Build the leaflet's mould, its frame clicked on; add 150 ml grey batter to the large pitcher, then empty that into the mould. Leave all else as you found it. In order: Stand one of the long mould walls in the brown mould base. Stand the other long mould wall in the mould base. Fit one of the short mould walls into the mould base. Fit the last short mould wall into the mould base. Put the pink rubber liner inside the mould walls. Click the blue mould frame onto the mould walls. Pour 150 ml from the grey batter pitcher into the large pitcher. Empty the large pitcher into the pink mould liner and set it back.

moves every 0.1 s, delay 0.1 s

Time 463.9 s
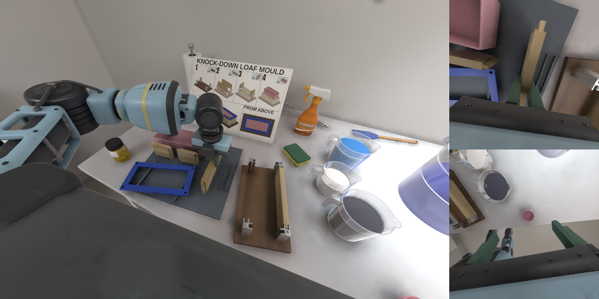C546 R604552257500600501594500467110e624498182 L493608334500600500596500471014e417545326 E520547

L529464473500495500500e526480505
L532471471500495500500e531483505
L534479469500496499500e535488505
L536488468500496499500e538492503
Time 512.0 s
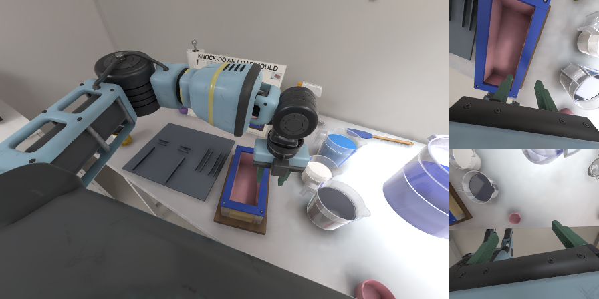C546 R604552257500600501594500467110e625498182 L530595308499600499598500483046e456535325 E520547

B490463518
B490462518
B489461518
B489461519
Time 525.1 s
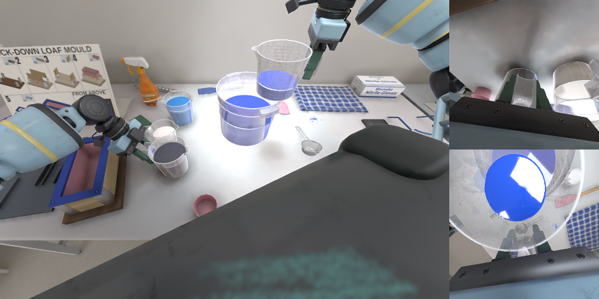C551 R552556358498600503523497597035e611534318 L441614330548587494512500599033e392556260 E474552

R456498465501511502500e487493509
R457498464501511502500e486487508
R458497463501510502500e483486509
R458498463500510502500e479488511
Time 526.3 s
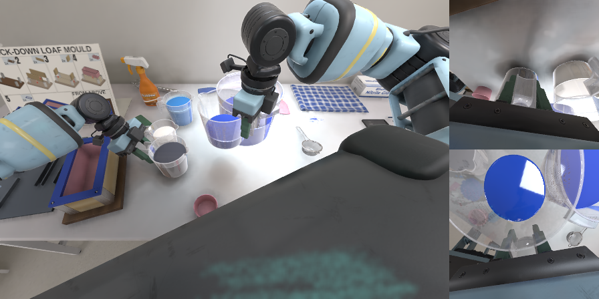C551 R515582325498600504553497585035e593536329 L441611330547588494512501599033e392554260 E474552

R496549496501501501500e500525502 L509463501
R497544496 L510455502
R498535497 L512451503
R498523498 L514449503501500500500
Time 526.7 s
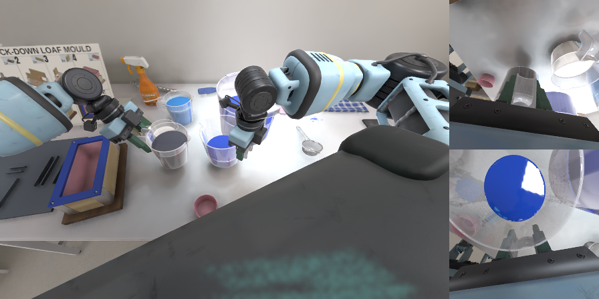C551 R514602323498600504554497584035e592546330 L446593331547588494512500599033e393545261 E474552

R498513499 L515454502501500502500e510473507
R500504499500501501500 L516459503500500503500e513472508
L518465505500500505500
R500499500501500501500 L520475505501500507500
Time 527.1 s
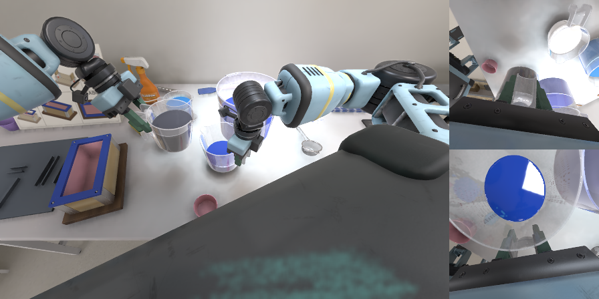C551 R514606323498600504555498584035e591548330 L452576333540591494512501599033e399534266 E474552

L520481505502500507500
L518489504501500506500
L514495504500500505500
L511497503500500503500
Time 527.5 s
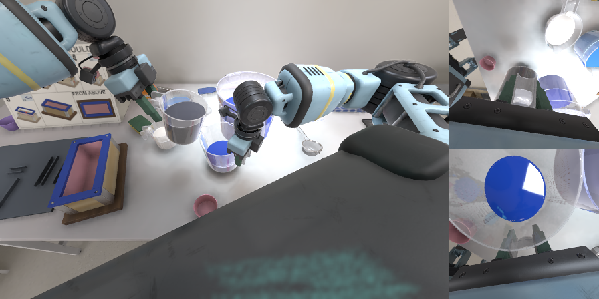C551 R514605323498600505554497584035e591548330 L460571335529596496512500599033e407528270 E474552

L507498501
R500498500501500502500
hold
hold
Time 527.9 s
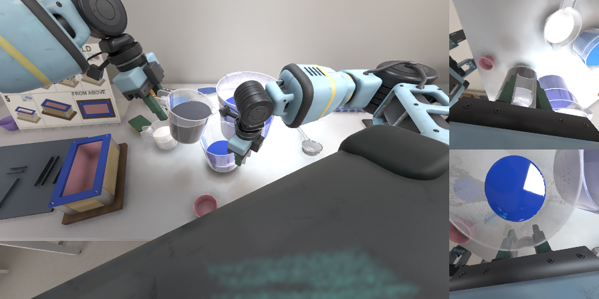C551 R514605323497600505554498584035e592548330 L462571335528596496512500599033e409527270 E474552

R500499499
hold
hold
L501497499
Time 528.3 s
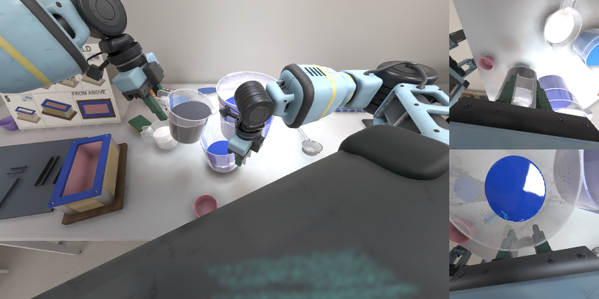C551 R514605323497600505554498584035e592548330 L462571335528596496512500599033e409527270 E474552

R499499499
hold
hold
L500498500500500499500
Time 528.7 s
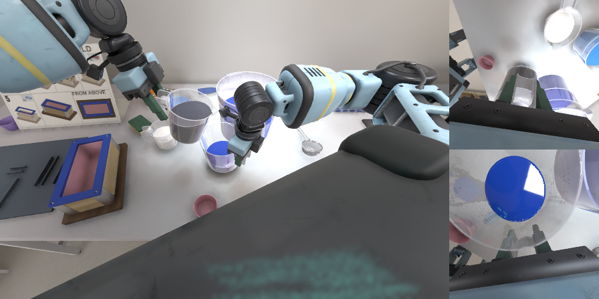C551 R513606323497600505554498584035e591548330 L462571335528596496512501599033e409527270 E474552

L499495500501500501500
L497492500501500504500
L497491501501500506500
L498491501501500508500
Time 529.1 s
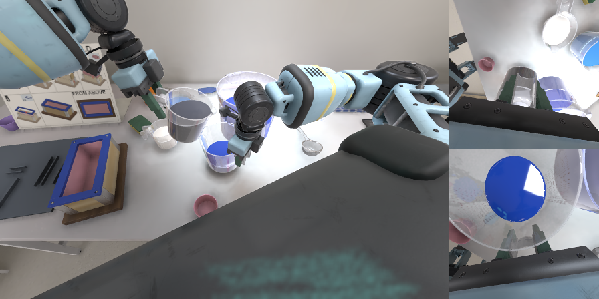C551 R513606323497600505554498584035e591548330 L461569336521598498512500599033e411525271 E474552

L499492501501500510500
L498494501502500511500
L500496501501500510500
L500495500501500508500
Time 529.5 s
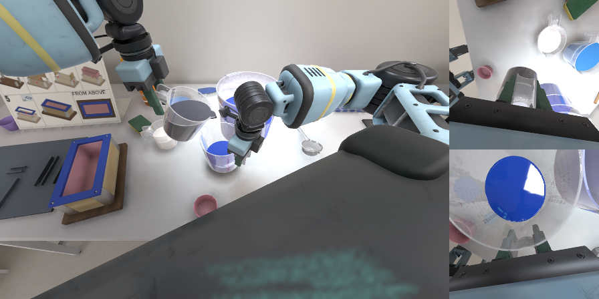C551 R513606323497600505554498584035e591548330 L460567336504600499512500599033e416520272 E474552

L501496500501500505500
hold
L501498499500500500500
L500498499500500501500
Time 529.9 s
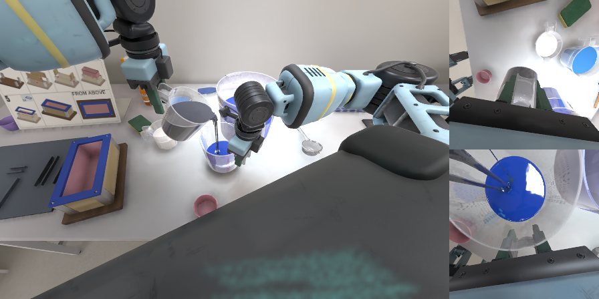C551 R514606323497600505554498584035e591548330 L460566337498600500512500599033e418519272 E474552

Le504495500
L501498500500500500500
L501498500500500500500
L501498499500500500500
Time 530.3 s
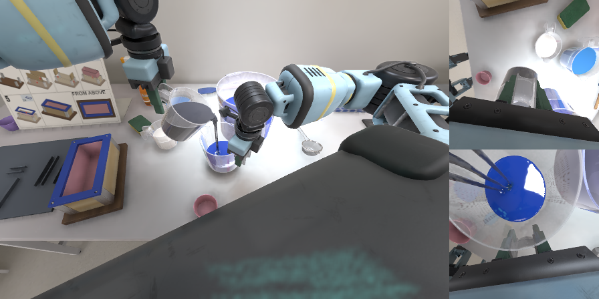C551 R514606323497600505554498584035e591548330 L460567337495600500512500599033e420518272 E474552

R500498500 L500498499500499500500
L500498499500500500500
L501498500500500500500
hold
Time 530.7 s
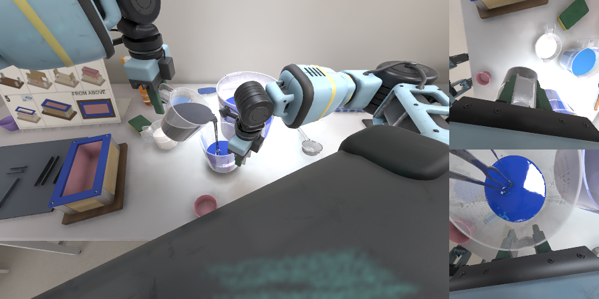C551 R514606323497600505554498584035e592548330 L460567337494600500512500599033e420518273 E474552

hold
L500498499
hold
hold
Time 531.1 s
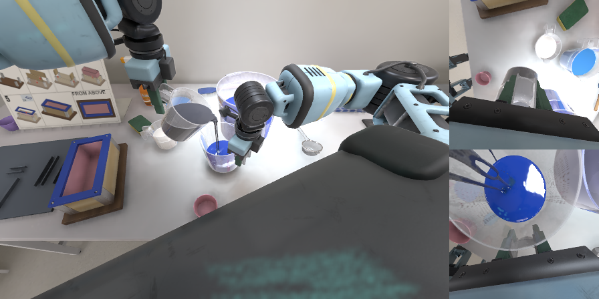C551 R514606323497600505554498584035e592548330 L460567337494600500511500599033e420518273 E474552

hold
L501498499500500500500
hold
hold
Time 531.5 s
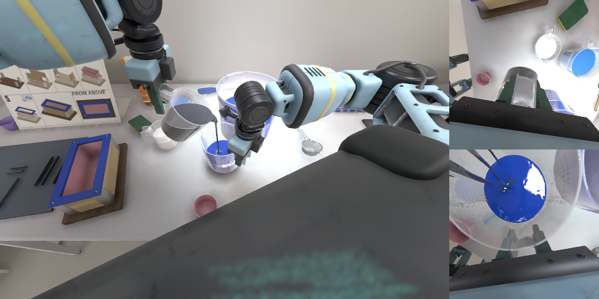C551 R514606323497600505554498584035e591548330 L461567336493600501511500599033e420517273 E474552

hold
L500498500501500500500
hold
L501498499500500500500
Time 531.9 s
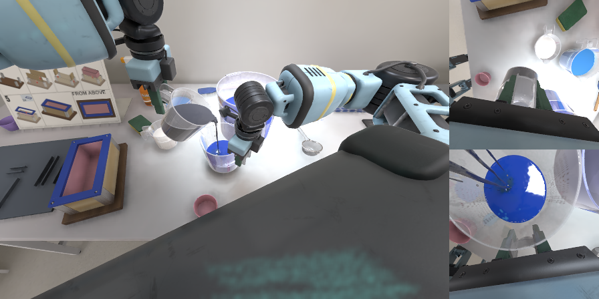C551 R514606323497600505554498584035e591548330 L460567337492600501512499599033e420517273 E474552

hold
L501498499500500501500
hold
hold
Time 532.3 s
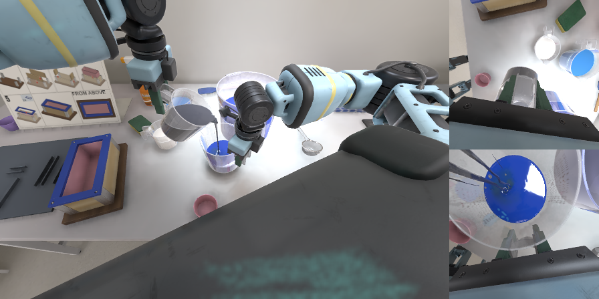C551 R514606323497600505554498584035e591548330 L461567336490600501512500599033e421517273 E474552

L501498500500500500500
hold
L501498499500500500500
L500498499500500501500
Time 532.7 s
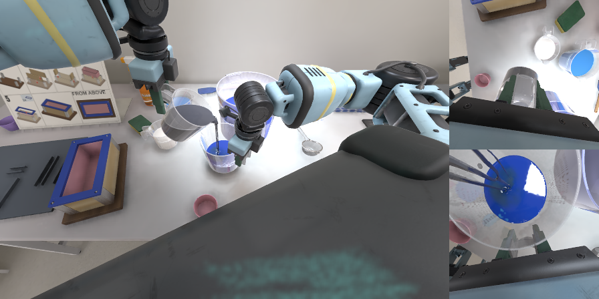C551 R514606323497600505554498584035e591548330 L461567337489599501512500599033e422517273 E474552

hold
L501497500
L501497500500500500500
hold
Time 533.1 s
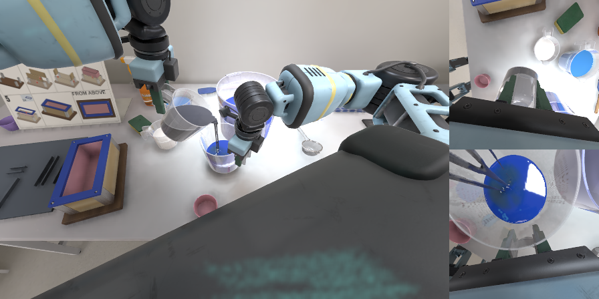C551 R514606323497600505554498584035e591548330 L461566337488599501512500599033e423516273 E474552

L501498499500500500500
L501498499500500501500
hold
L501497499
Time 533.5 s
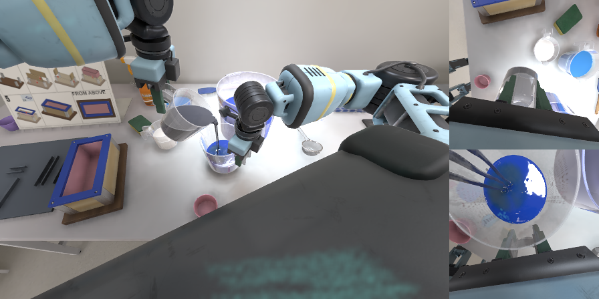C551 R514606323497600505554498584035e591548330 L461566337486599501512500599033e424516273 E474552

L501497499501500500500
hold
L500498499500500500500
hold
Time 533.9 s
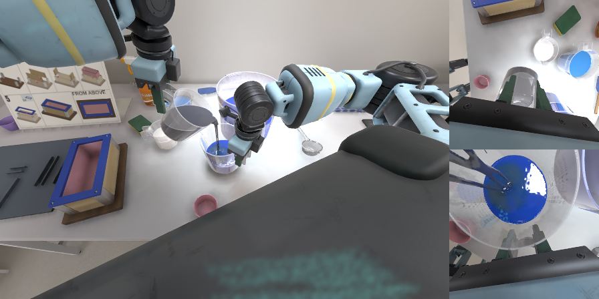C551 R514606323497600505554498584035e591548330 L461566336485599502512500599033e424516273 E474552

L501498500500500501500
hold
hold
hold
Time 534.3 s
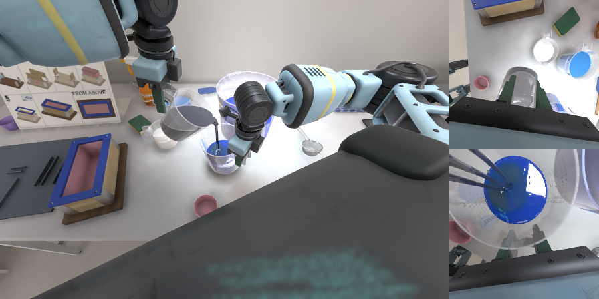C551 R514606323497600505554498584035e591548330 L461566337483599502512500599033e424516273 E474552

hold
hold
hold
hold
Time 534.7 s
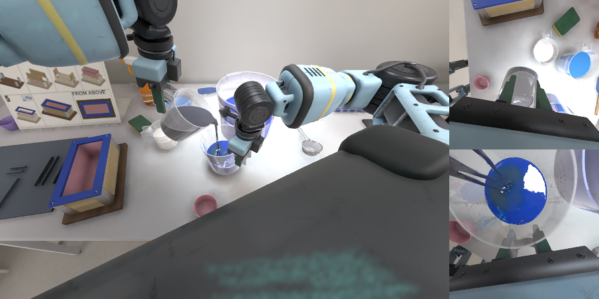C551 R514606323497600505554498584035e591548330 L461566337483599502512500599033e424516273 E474552

hold
hold
hold
hold
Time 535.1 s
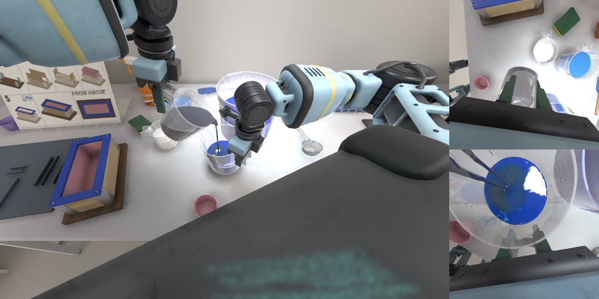C551 R514606323497600505554498584035e591548330 L461566337483599502512500599033e424516273 E474552

hold
hold
hold
L499500499500500496500
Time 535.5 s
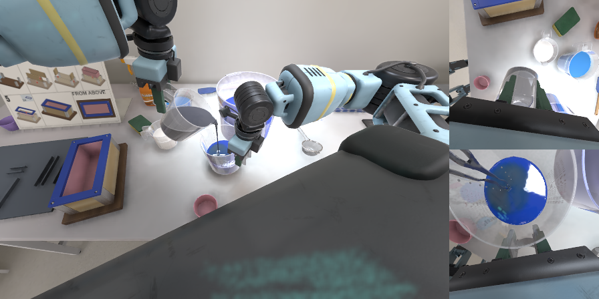C551 R514606323497600505554498584035e591548330 L461566337483599502512500599033e424516273 E474552

L498501500499500492500
L496501500498500488500
L496500500499500487500
L498498500499500489500e487503496
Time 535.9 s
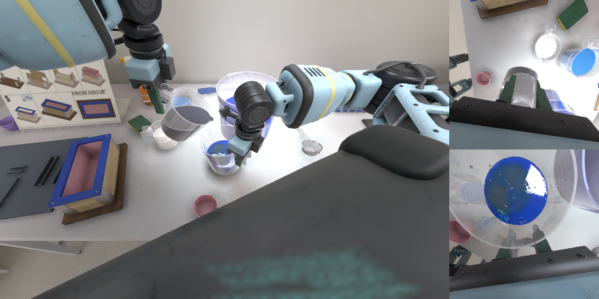C551 R514606323497600505554498584035e592548330 L460567337499600501512500599033e418519272 E474552

L499498499499500492500
hold
hold
L501498500500500499500
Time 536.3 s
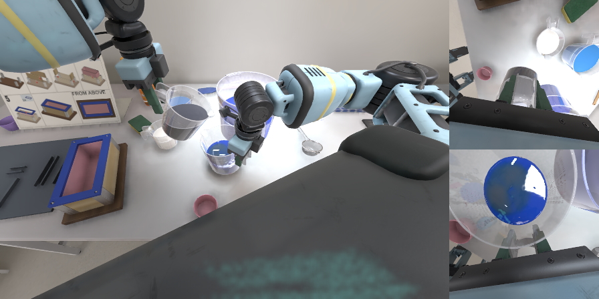C551 R514606323497600505554498584035e591548330 L460566337505600500512500599033e416519271 E474552

hold
hold
L500498499
hold
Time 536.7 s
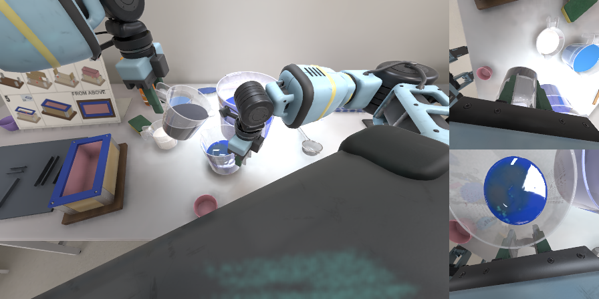C551 R514606323497600505554498584035e591548330 L460566337506600500512500599033e416519272 E474552

hold
hold
hold
L501498499500500497500
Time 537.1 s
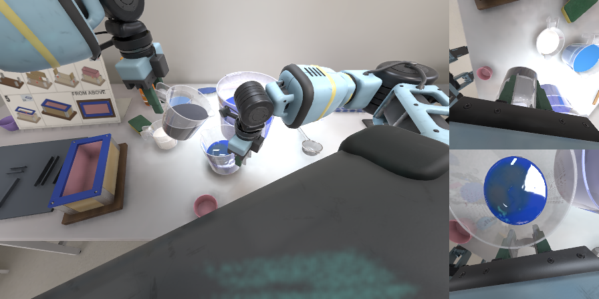C551 R514606323497600505554498584035e591548330 L460566337506600500512500599033e416519271 E474552

L502499498499500494500
L503501498499500491500
L502503498499500488500
L498504497498500485500
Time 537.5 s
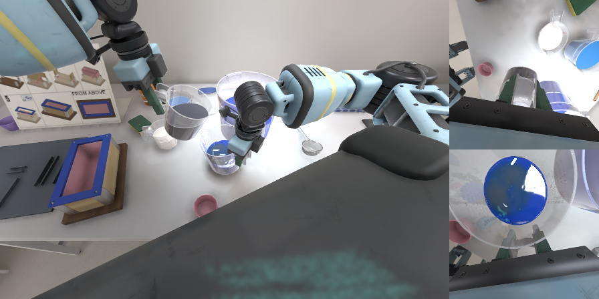C551 R514606323497600505554498584035e591548330 L461567336517598498511500599033e412523271 E474552

L493506495498500483500
L488509493498500483500
L484514492498500483500
L481520493498500486500
